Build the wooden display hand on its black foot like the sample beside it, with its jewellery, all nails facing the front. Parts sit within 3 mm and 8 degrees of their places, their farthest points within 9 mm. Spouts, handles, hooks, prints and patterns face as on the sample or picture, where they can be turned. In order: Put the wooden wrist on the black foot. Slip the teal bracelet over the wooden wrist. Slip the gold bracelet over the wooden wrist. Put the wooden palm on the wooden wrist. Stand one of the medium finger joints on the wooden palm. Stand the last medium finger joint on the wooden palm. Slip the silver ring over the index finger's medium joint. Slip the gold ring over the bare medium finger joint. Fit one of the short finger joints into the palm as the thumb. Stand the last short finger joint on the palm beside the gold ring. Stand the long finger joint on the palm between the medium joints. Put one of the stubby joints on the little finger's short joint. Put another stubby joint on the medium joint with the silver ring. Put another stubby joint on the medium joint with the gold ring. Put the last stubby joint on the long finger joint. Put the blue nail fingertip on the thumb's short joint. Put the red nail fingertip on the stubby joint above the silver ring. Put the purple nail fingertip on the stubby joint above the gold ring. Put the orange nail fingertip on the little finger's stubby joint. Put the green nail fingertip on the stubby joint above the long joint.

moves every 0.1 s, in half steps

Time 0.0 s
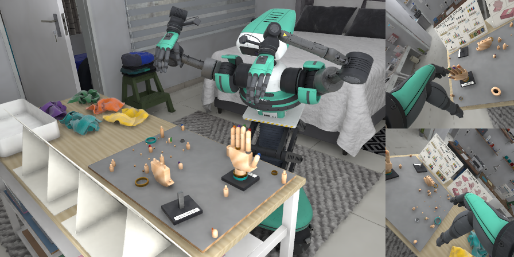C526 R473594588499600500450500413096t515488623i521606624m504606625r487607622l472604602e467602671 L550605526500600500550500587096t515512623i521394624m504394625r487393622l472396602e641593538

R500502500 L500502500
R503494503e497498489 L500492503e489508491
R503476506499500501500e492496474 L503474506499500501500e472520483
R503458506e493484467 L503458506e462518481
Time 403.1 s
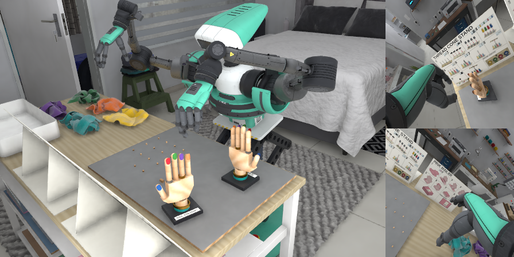C526 R417583576499600501429500430096t515488623i521606624m504606625r487607622l472604602e430599649 L493603454502600498564501577016t515475624i515432625m507457574r490460566l479461560e590580486

L489512520497462500500
L490514518499462499500e470488501
L490518518500462500500
L490520515499462501500
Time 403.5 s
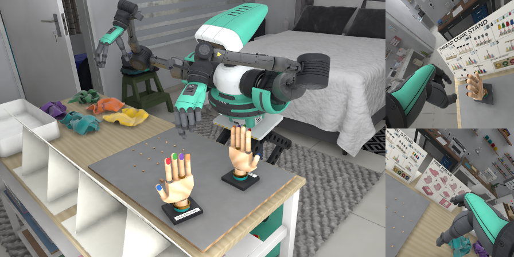C526 R417583576499600501429500430096t515488623i521606624m504606625r487607622l472604602e430599649 L491606458502600497540502592016t515475624i515432625m507457574r490460566l479461560e584578486

L491520514497462500500
L491520514497462500500
L493522513499462501500
L494522511500462500500
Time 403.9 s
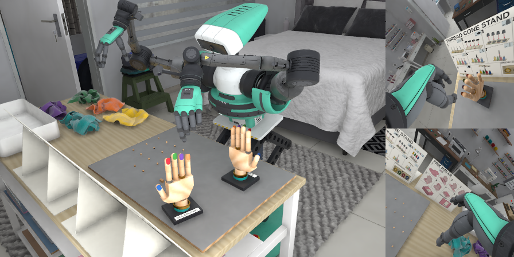C526 R417583576499600501429500430096t515488623i521606624m504606625r487607622l472604602e430599649 L489610460502600496514504599016t515475624i515432625m507457574r490460566l479461560e578575487

L496524507500462500500
L496526507497462500500e463486511
L497526506497462500500e463488511
L499524504497462500500e462484515
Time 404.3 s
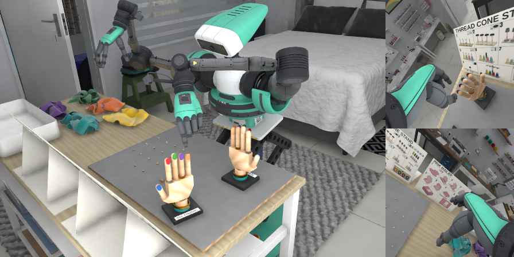C526 R417583576499600501429500430096t515488623i521606624m504606625r487607622l472604602e430599649 L488615462504600496486505599016t515475624i515432625m507457574r490460566l479461560e570573489

L500524503499464501500e467488512
L500522503499470501500
L501522501500478500500
L501520499500486500500
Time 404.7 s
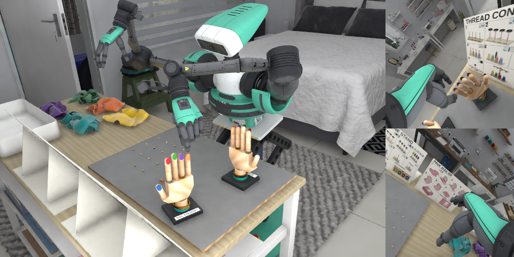C526 R417583576499600501429500430096t515488623i521606624m504606625r487607622l472604602e430599649 L488619462504600496467505594016t515475624i515432625m507457574r490460566l479461560e564572490

L501516499
L500512500
hold
hold
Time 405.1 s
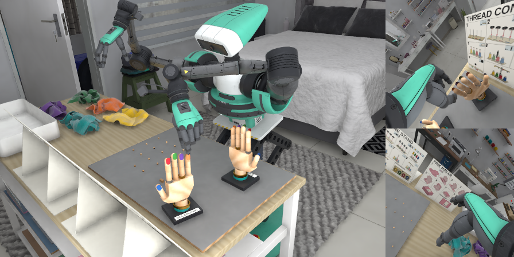C526 R417583576499600501429500430096t515488623i521606624m504606625r487607622l472604602e430599649 L488621462504600496465505594016t515475624i515432625m507457574r490460566l479461560e563573490

hold
L501514501499500501500
L503524503496500501500
L503532503
L503530500499500501500
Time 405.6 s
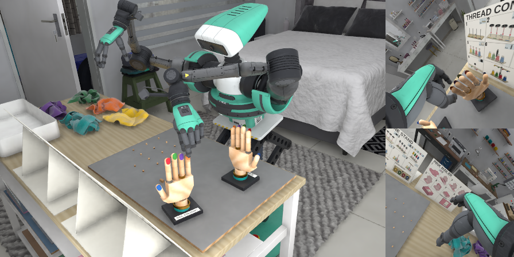C526 R417583576499600501429500430096t515488623i521606624m504606625r487607622l472604602e430599649 L488624462503600494465507594016t515475624i515432625m507457574r490460566l479461560e564574489

L501520499
L500508500
hold
hold
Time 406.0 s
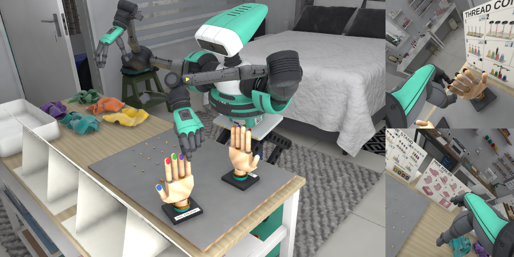C526 R417583576499600501429500430096t515488623i521606624m504606625r487607622l472604602e430599649 L489627462502600494465507594016t515475624i515432625m507457574r490460566l479461560e564575488

L500506500t500498500i500501500
L500510500t500495500i500503500
hold
Lt500496500i500503500
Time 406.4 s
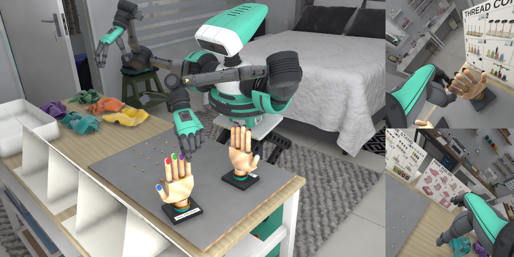C526 R417583575499600501429500430096t515488623i521606624m504606625r487607622l472604602e430599649 L488628462502600494465507594011t515471624i515434625m507457574r490460566l479461560e564576488

Lt500497500i500503500
Lt500497500i500503500
Lt500497500i500503500
Lt500497500i500503500
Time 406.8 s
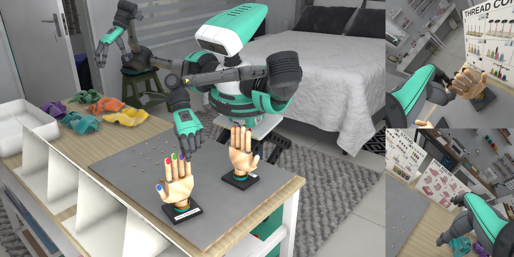C526 R417583576499600501429500430096t515488623i521606624m504606625r487607622l472604602e430599649 L488628462502600494465507594006t515468624i515437625m507457574r490460566l479461560e564576488

Lt500501500i500503500
Li500504500
Lt500497499i500502499
Lt501491498i501506498m500500498r500500498l500500498
L501502501500502500500t501486496i502510496m500500497r500500497
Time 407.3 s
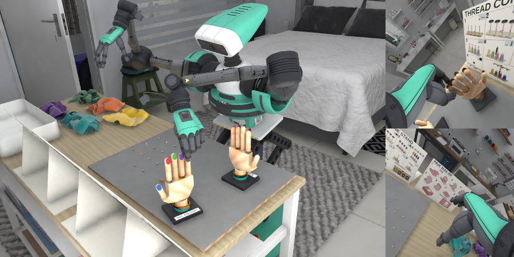C526 R417583575499600501429500430096t515488623i521606624m504606625r487607622l472604602e430599649 L488628462502600494465507594005t515468624i516439625m507457574r490460566l479461560e564576488

L501502501500512500500m500500497l500500497
L500502500500518500500i502511497m500500497r500500497e520494500
L501502499500514500500m500500497r500500497l501500497
Lm500500497
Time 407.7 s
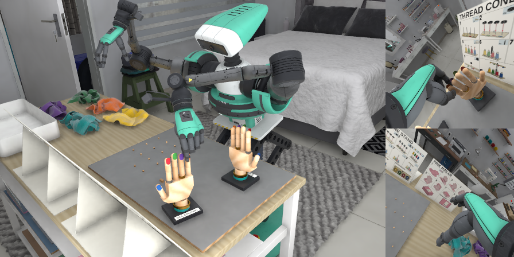C526 R417583576499600501429500430096t515488623i521606624m504606625r487607622l472604602e430599649 L489628462502600493474507596003t516466624i516440625m507457570r491460562l479461556e566575488

L500502500t500493498i501507497m500500497r499500497l501499498
Lt500496499i500504498m500500497l500500498
Lt500497499i500503499r500500498l500500499
Lt500499500i500501500m500500501r500500501
Lt500500499i501500500m500500502l501500501
Lt500501500i500499500
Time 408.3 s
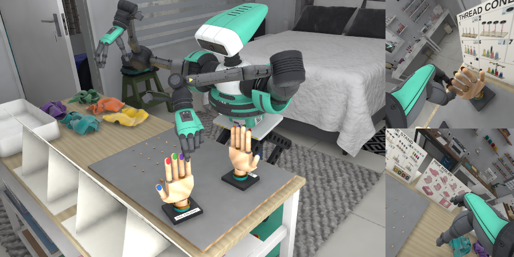C526 R417583576499600501429500430096t515488623i521606624m504606625r487607622l472604602e430599649 L488628462502600493474507596006t516468624i516438625m507457568r490460560l479460554e566575488

Lt500502500i500499500r500500501
Lt500502500i500498500
Lt500505500i500495500m500500501r500500501l500500501
Lt500511500i500489500m500500502r500500502l500500502
Lt500516500i499485500r500499503l500500503
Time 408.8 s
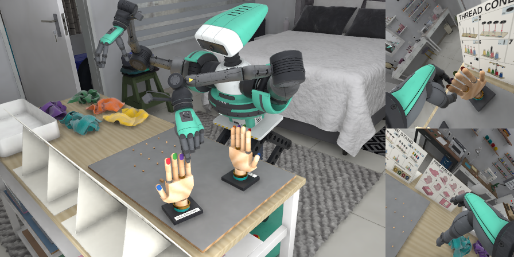C526 R417583576499600501429500430096t515488623i521606624m504606625r487607622l472604602e430599649 L488628462502600493474507596019t515476624i516429625m507457570r490460562l479461556e566575488

Lt500517500i499484500m499500504r500499503l500500503
Lm499500504r500500502
Lr500500502l500500502
hold
hold
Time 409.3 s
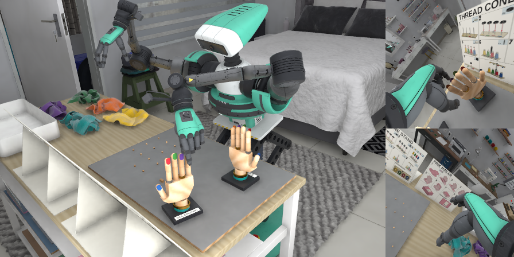C526 R417583576499600501429500430096t515488623i521606624m504606625r487607622l472604602e430599649 L488628462502600493474507596040t515491624i515416625m506457574r490459566l479461559e566575488

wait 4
L501500501
hold
L500496500
L500478500
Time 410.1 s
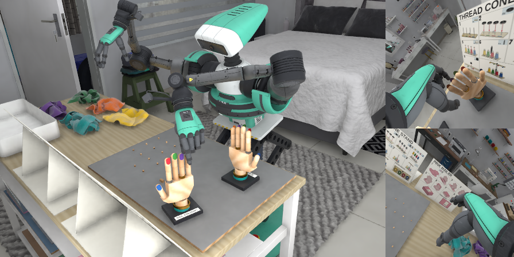C526 R417583576499600501429500430096t515488623i521606624m504606625r487607622l472604602e430599649 L489627462502600493474507596040t515491624i515416625m506457574r490459566l479461560e566575488

L500458500500502500500
L501454501499514499500
L501460499501526499500
L503468494501534499500e534492503
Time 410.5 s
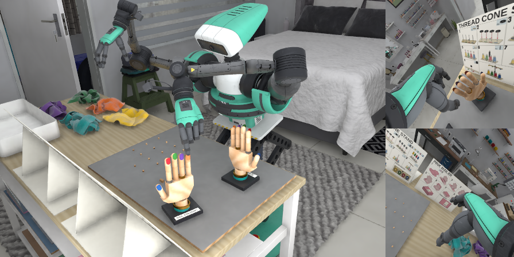C526 R417583576499600501429500430096t515488623i521606624m504606625r487607622l472604602e430599649 L488619462502600493483507598040t515491624i515416625m506457574r490459566l479461560e569573489

L503472489501538499500
L504474484501540499500
L507476479501540499500
L509482475501540499500
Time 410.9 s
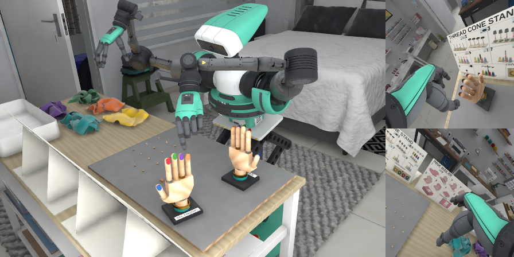C526 R417583576499600501429500430096t515488623i521606624m504606625r487607622l472604602e430599649 L489613459502600494511506599040t515491624i515416625m506457574r490459566l479461560e577574488

L510486473503540500500
L510488470503538500500
L509490469501538499500e531514495
L509490469501540499500e528512497
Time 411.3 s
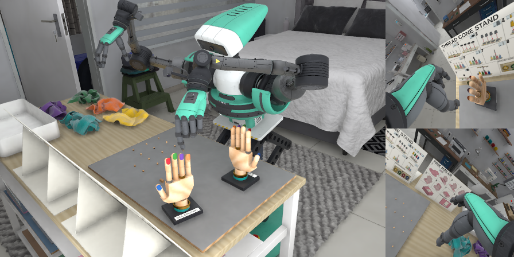C526 R417583575499600501429500430096t515488623i521606624m504606625r487607622l472604602e430599649 L491610453501600496539504592040t515491624i515416625m506457574r490459566l479461560e584579486

L510490470501540499500
L510492470501540499500
L510490470501540501500
L510490470501540501500
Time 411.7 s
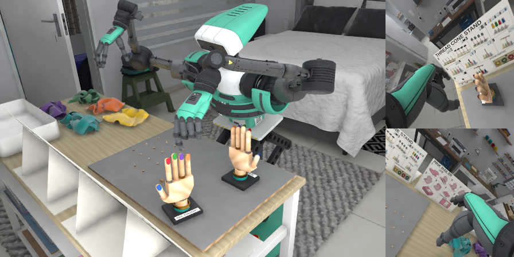C526 R417583576499600501429500430096t515488623i521606624m504606625r487607622l472604602e430599649 L493608447501600497561502579040t515491624i515416625m506457574r490459566l479461560e589583485

L510490470501538499500
L509490469501538499500
L509492469501540499500
L509492469501540501500
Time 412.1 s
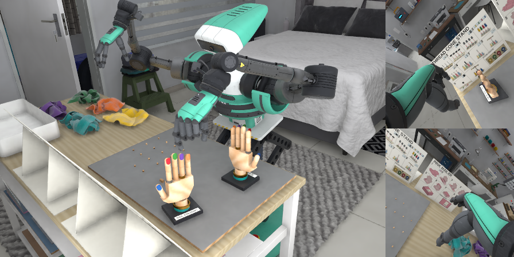C526 R417583576499600501429500430096t515488623i521606624m504606625r487607622l472604602e430599649 L495605440501600498583500556040t515491624i515416625m506457574r490459566l479461560e589586483

L510492470501540501500e486500497
L512494469500540500500
L512494469500540500500
L513502470501540499500
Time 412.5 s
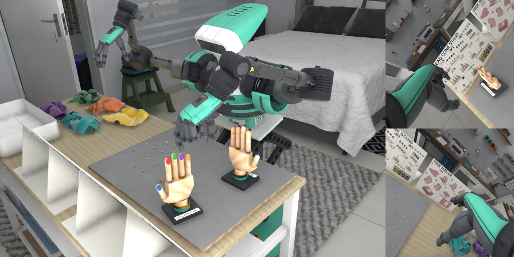C526 R417583576499600501429500430096t515488623i521606624m504606625r487607622l472604602e430599649 L497603434500600499595500530040t515491624i515416625m506457574r490459566l479461560e585587482

L513506470501538501500
L513508473501536501500
L513508476500530500500
L511510480500520500500
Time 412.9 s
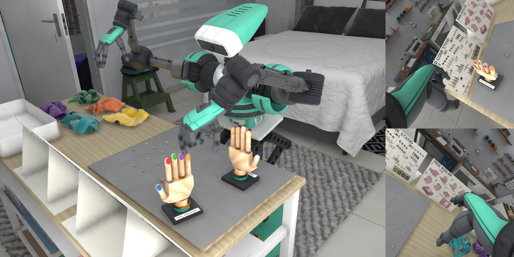C526 R417583575499600501429500430096t515488623i521606624m504606625r487607622l472604602e430599649 L499604428499600500600501504040t515491624i515416625m506457574r490459566l479461560e578589481

L510510485500512500500
hold
hold
hold
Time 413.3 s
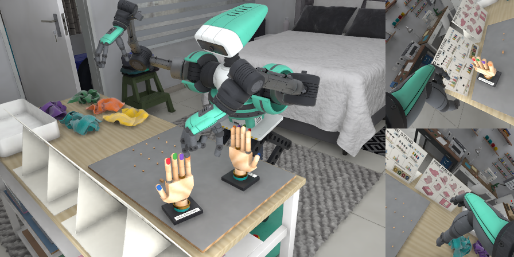C526 R417583575499600501429500430096t515488623i521606624m504606625r487607622l472604602e430599649 L500605426499600500600501499040t515491624i515416625m506457574r490459566l479461560e576589480

hold
hold
hold
hold
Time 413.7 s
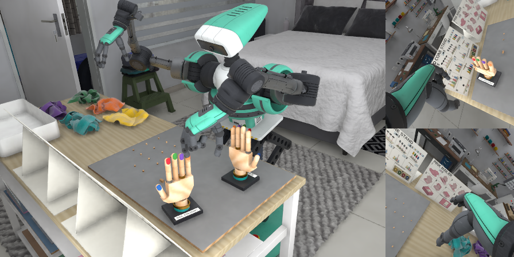C526 R417583575499600501429500430096t515488623i521606624m504606625r487607622l472604602e430599649 L500605426499600500600501499040t515491624i515416625m506457574r490459566l479461560e576589480

hold
hold
hold
hold
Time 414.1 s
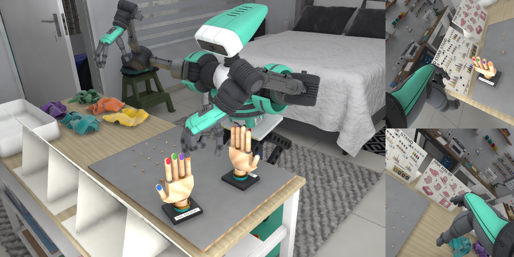C526 R417583576499600501429500430096t515488623i521606624m504606625r487607622l472604602e430599649 L501605426499600500600501499040t515491624i515416625m506457574r490459566l479461560e576589480

done
